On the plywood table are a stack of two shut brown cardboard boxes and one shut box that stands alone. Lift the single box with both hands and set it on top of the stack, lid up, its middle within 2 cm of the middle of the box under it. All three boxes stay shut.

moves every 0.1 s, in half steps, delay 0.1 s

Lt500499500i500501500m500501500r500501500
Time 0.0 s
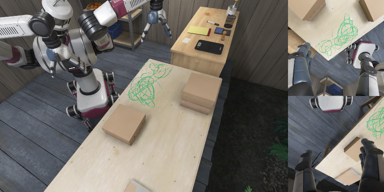C550 R401617392500600500595500530126t500425645i523574647m500574647r477574647e322564385 L510605442500600500404500470126t500576645i523426647m500426647r477426647e440572412

R500500489499492496500e493512486 L511506500497494499500t500491500i500509500m500509500r500509500
R502502471498480488500e482530464 L527516499492484495500t500488500i500512500m500512500r500512500
R502504452495470481500e468542452 L546530498486470492500t500489500i500511500m500511500r500511500
R502504442492462477500 L561540497481460490500t500492500i500504500m500504500r500504500
R504504437488456474500 L570546500477454489500i500504500m500504500r500504500
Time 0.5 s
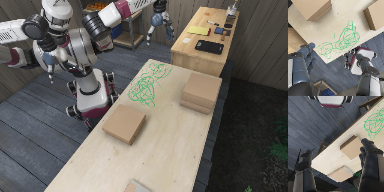C550 R401617384510599498589492545126t500425645i523574647m500574647r477574647e318569379 L517609441504600493410501456107t500564645i523439647m500439647r477439647e444573412

R505506432486452473500 L575550500473452491500t500500501i500502500m500502500r500502500e554518502
R505508428481448471500 L576552498471452491500t500488502i500509501m500509501r500509501
R509510424478446468500 L578556497471452491500t500498499i500501500m500501500r500501500
R509512424473446467500 L578558499470452494500t500489500i500506500m500506500r500506500
R509512424469448469500 L578558499467454497500t500503498i500498499m500498499r500498499e555520512
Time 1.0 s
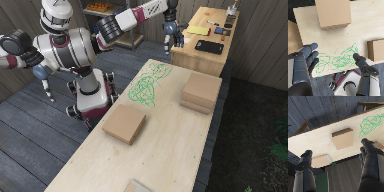C550 R404619366538592494555483582126t500425645i523574647m500574647r477574647e306581369 L537623440518595474437491423095t500556646i523444647m500444647r477444647e458577413

R510512428464448471500 L577560500465454498500t500494500i500504500m500504500r500504500e556522514
R512514429461450470500 L578562499466454500500t500505499i500496500m500496500r500496500e554518519
R514518433459454470500 L578564497465456502500i500497500m500497500r500497500e558518525
R513516438457456471500e463558486 L578564497463458503500e558520530
R516516445456460472500 L577566500462458506500e562520535
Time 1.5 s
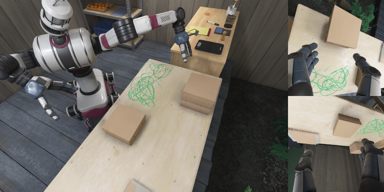C550 R408623347565575489510505599126t500425645i523574647m500574647r477574647e294598362 L558639439531585456472464411097t500557646i523443647m500443647r477443647e473582418

R516518450456466473500 L576568498460460506500e561522537
R516520456458470477500e487536494 L578570497459462509500e563528545
R516518462458472479500e483552494 L578572497457464510500e565532551
R517514470460476478500e489554493 L578572499457464511500
R515524471465480481500e493554492 L576578498458466513500
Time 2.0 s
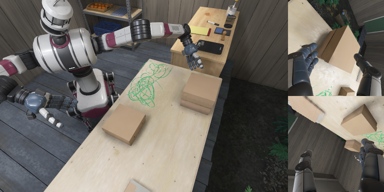C550 R412626335583554486486544589126t500425645i523574647m500574647r477574647e289611359 L578657439542568440506432427099t500559645i523442647m500442647r477442647e490589430

R516520475468484482500e494542496 L577578495456468514500
R515516484471488485500e497538497 L576576498456470514500
R513510489474490488500 L565566497460476513500
R510512488479492490500 L551554499468482512500
R508510493486494492500 L532534499481488507500
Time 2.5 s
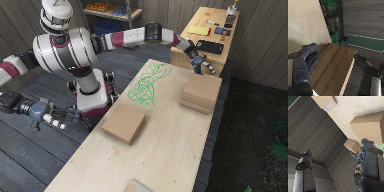C550 R416630330591539485483568572126t500425645i523574647m500574647r477574647e288622358 L597676438550550429531414460099t500559645i523442647m500442647r477442647e506603447

R503504497494498496500 L515512499492494503500
hold
hold
R500502500
hold
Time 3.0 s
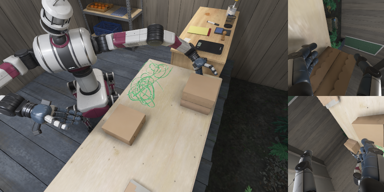C550 R417631329592536485484571568126t500425645i523574647m500574647r477574647e288625358 L600679438552547429535412467099t500559645i523442647m500442647r477442647e509607452

hold
hold
L499500498
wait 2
R500500500498500501500 L499502498
R501500497496498499500 L493512488
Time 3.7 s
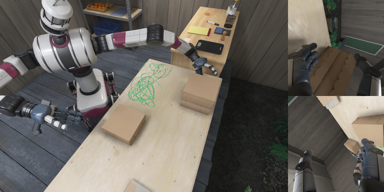C550 R417631329592536485484571569126t500425645i523574647m500574647r477574647e288625358 L600678437552547429535412467099t500559645i523442647m500442647r477442647e509607452

R504502494493498498500 L488522474
R506504493492498495500 L486526469
R507506495490496495500 L487522471e497508480
R508508497487496494500 L487514475
R509508497485496495500 L485506476
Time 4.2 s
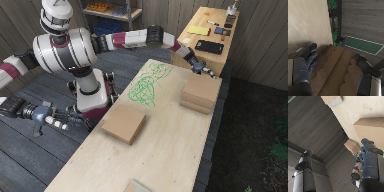C550 R418632328593533485484576563126t500425645i523574647m500574647r477574647e288627358 L598683432552547429535412467099t500559645i523442647m500442647r477442647e508608449

R509508497485496493500 L474500465500504500500
R509510497485496493500 L461500452500506500500
R509512497485496493500 L450500439500508500500e477480460
R511512496482496492500 L444500433500508500500e471476455
R512512498482496492500 L440500430500508500500e469476456
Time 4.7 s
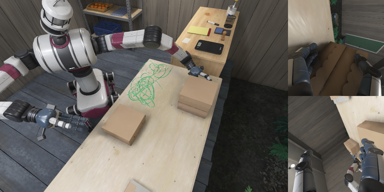C550 R421634327596525484487584552126t500425645i523574647m500574647r477574647e289631357 L589684421549547427533412466099t500559645i523442647m500442647r477442647e504605441

R513514500483496494500 L442498428500508500500e468476459
R513514502483498494500 L442500430500508500500e468482459
R514512503482498492500 L442500430500508500500e466482459
R513514506484498491500 L441502432501508502500e467484463
R514516503485498493500 L442502430501510502500e465486462
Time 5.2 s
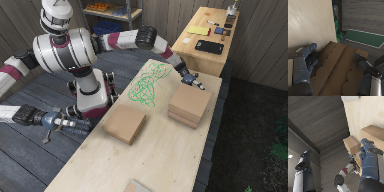C550 R424637327597515484491593536126t500425645i523574647m500574647r477574647e291636357 L574684402545547424530412464099t500559645i523442647m500442647r477442647e496599430

R515514505483498494500 L442498430500510500500
R513514506483498494500 L442498430500508500500
R513514506485500495500 L440500428498508501500
R514514508487500494500 L440500430500508500500e462494465
R514514510487500494500 L443500431500508500500e457494463
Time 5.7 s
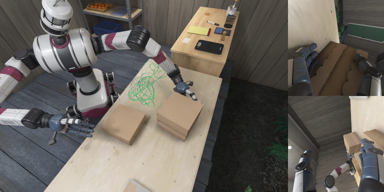C550 R428641329598507484497597522126t500425645i523574647m500574647r477574647e294643357 L558684383539547421528412462099t500559645i523442647m500442647r477442647e486595421

R512512509487500494500 L443500431500508500500
R512512509490500495500 L447500436500508500500
R512512509490500495500 L458498449501506502500t500504500i500496500m500496500r500496500
R510512509492500496500 L489486487t500513500i500487500m500487500r500488500
R507508508492500496500 L522474524500502500500t500515500i500485500m500485500r500485500
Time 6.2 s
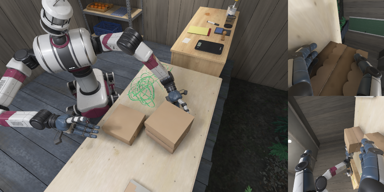C550 R432644331599501483501599512126t500425645i523574647m500574647r477574647e297652358 L544684367534547418526412460101t500560645i523441647m500441647r477441647e476593413

R510506509492500496500 L532456535e511476524
R507506508495500498500 L526448529t500506500e499468522
R503506503497500499500 L512464515i500499500m500499500r500499500
L507484506t500501500
L503502501
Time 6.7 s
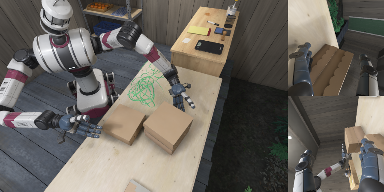C550 R433646333599498483503600506126t500425645i523574647m500574647r477574647e299657360 L549674372533547418525412460126t500575645i523426647m500426647r477426647e477587418

hold
L497498503498502501500
R499500503 L485492523496508499500
R500508500 L469490543494518500500
R500514500 L446486562487528500500e520490525
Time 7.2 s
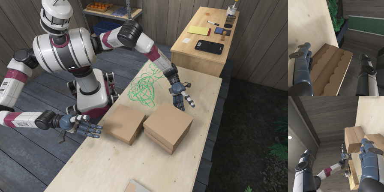C550 R433646333599498483503600506126t500425645i523574647m500574647r477574647e299658360 L548674374531546417524412460126t500575645i523426647m500426647r477426647e478586420

R500516500 L425482574483536500500e518502515
R500520500 L408478574480540499500e520502514
R500520500 L398476565478542497500e523498528
R499518503 L389476551476542498500e522498526
R500520500 L385478540478540499500e517498524
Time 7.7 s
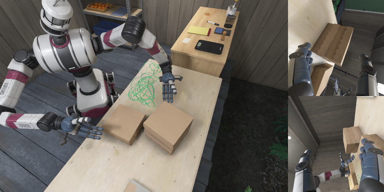C550 R433651333599498483503600506126t500425645i523574647m500574647r477574647e299660361 L527668391505533406512406468126t500575645i523426647m500426647r477426647e483584425

R499520498 L379480525478540499500e512492521
R500518500 L376480516478538499500e505492513
R500514500 L374478506477536500500e498496501
R499516498500502500500 L375482497478532499500e491504488
R499514498 L379484489478530499500e493498494
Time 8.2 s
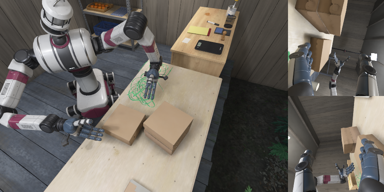C550 R433656333599498483503600506126t500425645i523574647m500574647r477574647e299662361 L495662398474515405503401484126t500575645i523426647m500426647r477426647e484583429

R501514502 L384484487480528499500e492496495
R501510502 L405486486485524499500
R500508500 L427492486489518500500
R500504500 L461496491494510500500
L486498497
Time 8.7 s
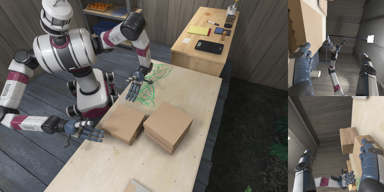C550 R433659333598498483504600506126t500425645i523574647m500574647r477574647e299665362 L468658394455501411500400499126t500575645i523426647m500426647r477426647e481582426

L498500501
hold
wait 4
L503502501
hold
L500500500
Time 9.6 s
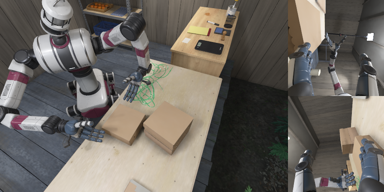C550 R433659333598498483504600506126t500425645i523574647m500574647r477574647e299665362 L466658394453500412500400500126t500575645i523426647m500426647r477426647e481582426

hold
R500514500 L499512498e513508506
R500538500 L498538494e538526516
R503560501e499510504 L495560493e548552510
R503570503 L496572495e548566502
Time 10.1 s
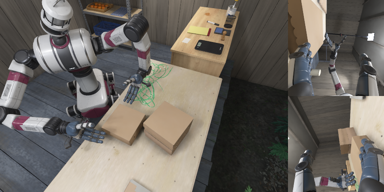C550 R433664333598498483503600506126t500425645i523574647m500574647r477574647e299667363 L466664393453500412500400500126t500575645i523426647m500426647r477426647e485585428

R503568508 L496568495e547564511
R503562508 L498558494e540554515
R505542509 L497540491
R508520516 L490522484
R509508520 L489508481
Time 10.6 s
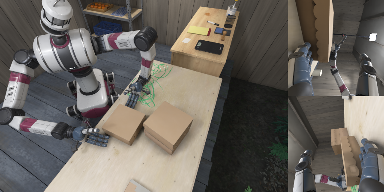C550 R434679335598498483504600506126t500425645i523574647m500574647r477574647e300672366 L464678391453499412500400500126t500575645i523426647m500426647r477426647e496600430

R509502518 L492502484
R507500512 L493500488
R506500511 L493500488
R506494511 L494492489
R506484511 L495482491
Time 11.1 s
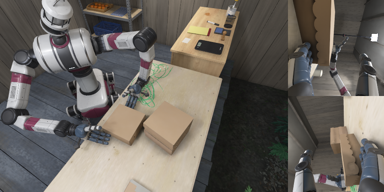C550 R436679338598498482503600505126t500425645i523574647m500574647r477574647e302677369 L463679388453501411500400499126t500575645i523426647m500426647r477426647e495600428

R505466509504498499500 L495466493
R505448507 L496448495
R505440507 L496440495i500503501m500503501r500502501e479446512
R503442508r500497501 L496442495r500503501e470452505
R502458506 L498456494i500504501e469468492
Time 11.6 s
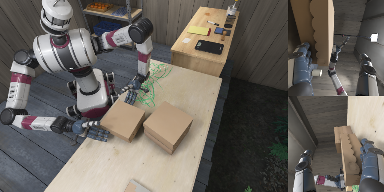C550 R436668339598499482502600504126t500425645i523574647m500574647r477576646e302676368 L462668388454502412499400498126t500576645i523424646m500424646r477424646e490589430

R504474505 L498476494m500504501r500503501e488488496
R505494507r500497502 L498494494i500504501r500503501e501506497
Lm500503501
Rr500496502
Li500503502
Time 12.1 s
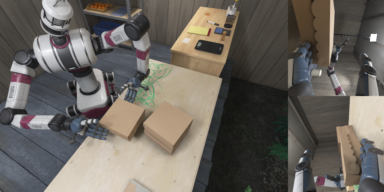C550 R436665339598499482502600504126t500425645i523574647m500574647r477575647e302675367 L462664388453502412499400498126t500576645i523426646m500426646r477426646e486584429

Rr500496501
hold
Lm500503502
Re502496499 Li500504502
R505498507e501486496
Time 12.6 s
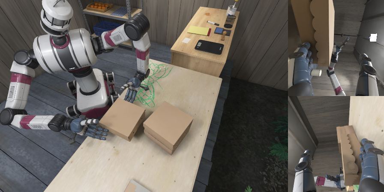C550 R436664339598499482502600504126t500425645i523574647m500574647r477574647e302675367 L462664388453502412499400498126t500575645i523425646m500425646r477426646e486584430

Re499482492 Li500505502
Re499484492
Re499486492
Lm500503501
Re501490496
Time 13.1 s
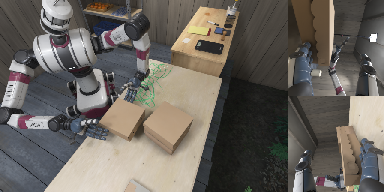C550 R436664338598499482502600504126t500425645i523574647m500574647r477574647e301670365 L462664388454502411499400498126t500576645i523426647m500426647r477426647e486584430

Li500504501m500503501
Re502490493
R505494509 L496492495
R505468507e500470487 L496468495r500501501
R503436509e499448479 L498436494
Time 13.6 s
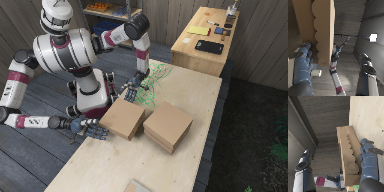C550 R436664338598499482502600504126t500425645i523574647m500574647r477574647e301666363 L463663388454502411499400498126t500575645i523426647m500426647r477427647e486583430

R505400509e502420471 L501402496e423424505
R514388508e510404469 L510386492e370430460
R539392503506502498500e538408471 L539392484494504502500e379460449
R568410499506506498500 L572410480494508502500e437490468
R596444499504510499500 L606444476493512505500m500502501e512512491
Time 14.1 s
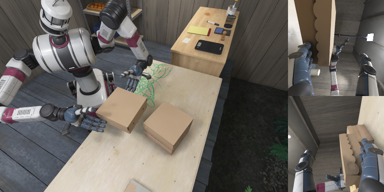C550 R441639338598498480503600504126t500425645i523574647m500574647r477574647e303646356 L468638387452503412499400497126t500575645i523427647m500426647r477426647e462567426

R606472498504512499500 L619472471493512505500i500502501m500502500e571524521
R612492497506512498500 L625490469494512502500r500501500e596534535
R614494497505512496500 L628496470494512502500e597546533
R613496499503512497500 L626498471494510502500e595560527
R610498498504512499500 L621500470495510504500m500502501e595564540
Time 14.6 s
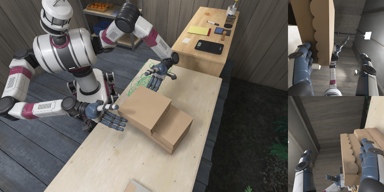C550 R468633335595498470503600504126t500425645i523574647m500574647r477574647e330641356 L500633380441503419499400498126t500575645i523426646m500426646r477427647e476574430

R598500500503510497500 L607500473495508504500e584566537
R584500503503508497500 L592500477494506502500e573566537
R568508501505508496500 L572508480496506501500m500502501e566566533
R559516504505506496500 L558516485497504503500
R539530507r500498501 L536528489i500504501e537554520
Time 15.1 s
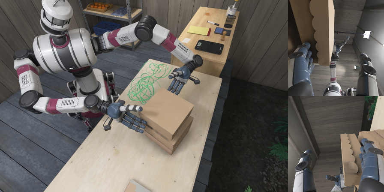C550 R489635333592498461503600504126t500425645i523574647m500574647r477574647e355641365 L526634375435502424499400498126t500575645i523425646m500426646r477426647e497591439

R517536506 L512536491495500504500e530542517
R505530507 L498530494e516524515
R505524509 L497524497r500500501e510516509
R505514509 L497514497i500504502r500500501e508512505
R505510509 L497512497r500501500
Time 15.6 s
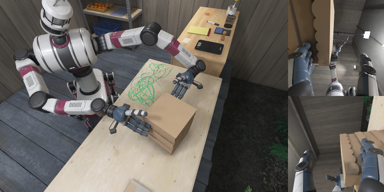C550 R492642332592498460503600504126t500425645i523574647m500574647r477574647e360647369 L529642375434501425499400499126t500575645i523426646m500426646r477425647e503600443

Rr500497501
Lm500502502
Li500503501
Rr500499500
Rr500499500
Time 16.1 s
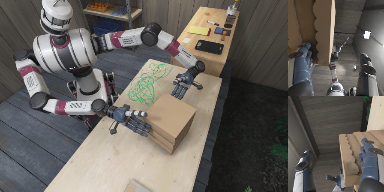C550 R492644332592498460504600504126t500425645i523574647m500574647r477573647e361649370 L529643375435501424499400499126t500575645i523427647m500426647r477425646e504601443

Rr500501500 Li500502501m500502500e508502523
Le518504543
Le523510558
Lr500502501e523516558
Le520518554
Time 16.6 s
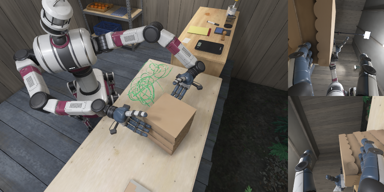C550 R492644332592498460504600504126t500424645i523574647m500574647r477572647e361649370 L529643374435501424499400499126t500575645i523427647m500426647r477426646e507602450

Rr500501499 Li500502501e519524551
L494498496e519530551
Rr500502499 Le517534547
Le513534542
Li500502501r500502501e514542538
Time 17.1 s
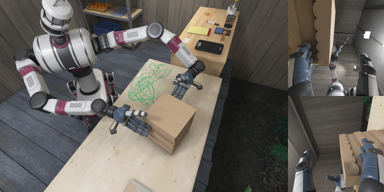C550 R492643332592498460504600504126t500424645i523574647m500574647r477573647e361649370 L529643375435501424499400499126t500575645i523426647m500426647r477426646e512608464

Le511540534
Le510540526
Rr500502500 Li500502501e508540523
R505500509 Le507538519
Rr500502499 Le504532516
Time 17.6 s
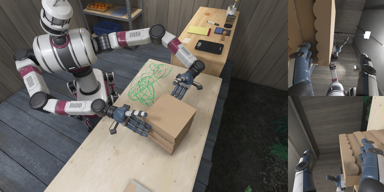C550 R492643332592498460504600504126t500424645i523574647m500574647r477573647e361649370 L529643374435502424499400499126t500575645i523426647m500426646r477426646e514617472

Le503532514
Le503532509
Rr500503499 Le501526508
Li500501500r500503501e501522504
Le501524504
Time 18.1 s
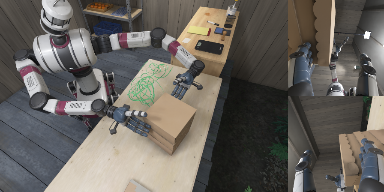C550 R492643332592498460504600504126t500424645i523574647m500574647r477573647e360649370 L529643374435501424499400499126t500575645i523426647m500426646r477426646e515625476

Le499524504
Le501524502
Rr500504498
Lm500503501e500520500
R501500504 L497500499
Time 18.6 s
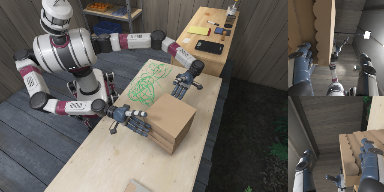C550 R492643332592498460504600504126t500424645i523574647m500574647r477573647e361649370 L529643375435501424499400499126t500575645i523426647m500426646r477426646e515630478

R498500501 L502500506
R496500495 L505498507
R492498490 L507498508r500502501
R482490479r500501500 L518492521i500499500m500499500r500499500
R471480466r500498501 L527482533500500500500
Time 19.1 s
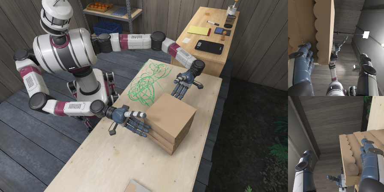C550 R491643331592498461505600505126t500424645i523574647m500574647r477576645e360649369 L531642376434500424500400500126t500575645i523427647m500428647r477428647e515632478

R471450468 L527450533m500498499r500498499
R479418478 L521418522
R485398482 L515400518
R485400482 L513400517
R488414485 L513414512
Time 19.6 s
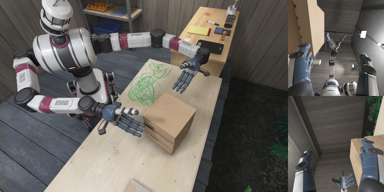C550 R485625324592497461505600505126t500424645i523574647m500574647r477575646e354635364 L537624383435500424500400500126t500575645i523426647m500426646r477426647e515628480

R490430489 L507428508
R489460493 L490446489499498496500
R484484497 L468458465499498492500
R472500500 L442460436498496484500
R461500499 L425456419499492473500
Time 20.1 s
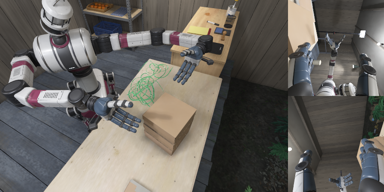C550 R481613322592498461505600506126t500424645i523574647m500574647r477575646e351621362 L534609380435503424496400500126t500575645i523426647m500426646r477426646e515624478

R447498500 L416460411498488460500e499482485
R438498499 L418470409499486451500e497480475
R429502498 L426488414502488446500e496478467
R421500499 L437500427502490442500
R413500502 L449512438504492441500
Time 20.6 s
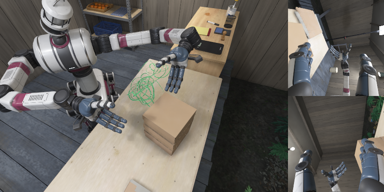C550 R465613322592498461505600505126t500424645i523574647m500574647r477575646e336622357 L514602357449527419457410498126t500575645i523426647m500426646r477426646e515618472

R408502500 L456520444507494442500
R404502499 L462528450508496442500
R402502500 L467532457510500441500e489472459
R400500500 L470536460514502444500e487476460
R400502500 L474540463516504445500e485476454
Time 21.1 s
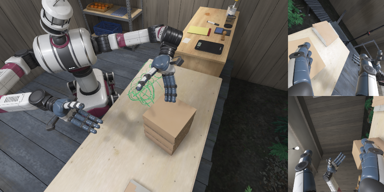C550 R440613323592497461505600505126t500424645i523574647m500574647r477575646e311623354 L504609343472554420417445492126t500575645i523426647m500426646r477426646e512611463

R402502500 L476542464516506445500e482470457
R404500499 L479544467519508446500e479468454
R410500499 L481546471523510447500e475470449
R415502499 L483550472526510448500
R423500498 L486554473526512450500
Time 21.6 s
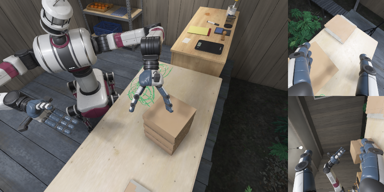C550 R415613323592497461505600505126t500424645i523574647m500574647r477575646e286623359 L499621335499574433400493493126t500575645i523426647m500426646r477426646e507603451

R430500500 L487554475529514451500
R442500500 L489556476531514452500
R453500500 L489558476534516453500
R468500499 L491558480535516457500e456494431
R478500499 L491560480539516460500
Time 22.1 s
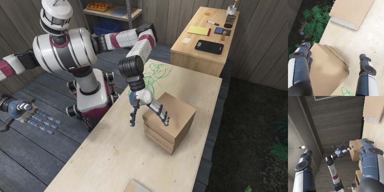C550 R399613323592497461505600505126t500424645i523574647m500574647r477575646e270622366 L496636329526585454407535512126t500575645i523426647m500426646r477426646e498597435

L492564479539516462500
R496500499 L493562481542518463500
L496562484545518466500
L498566482546516468500
L498566484545514471500
